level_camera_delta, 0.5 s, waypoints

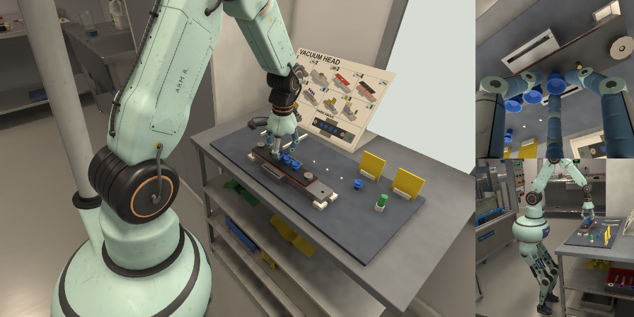R 124 513 682, 2 100 2, 37 -2 93, 31, tips 0 -24 146, 20 12 146, -21 12 146. Base. Camera 597, -1 62 79, 100 2 0

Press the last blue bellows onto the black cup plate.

R528476489500500500502t500500500i501501500m499501500
